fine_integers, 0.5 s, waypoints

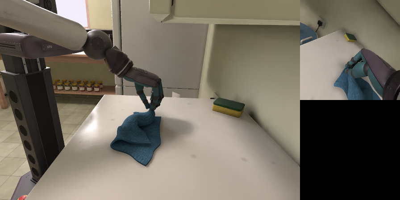R 576 0 897, 15 13 -98, 82 53 20, 3, tips 16 34 126, 23 50 126, 4 53 127, -12 47 122, -28 49 109. Camera 814 -469 1135, -42 82 -39, 88 47 3
57569,12,89680,14593,26903,2868,280,1574,3360,12616,2263,5017,12552,387,5264,12693,-1236,4675,12155,-2796,4873,10916

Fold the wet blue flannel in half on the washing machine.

56646,3078,89364,13230,27239,4751,0,1628,5691,11818,2046,3997,12116,443,4562,12344,-1234,4664,12151,-2749,4947,10913
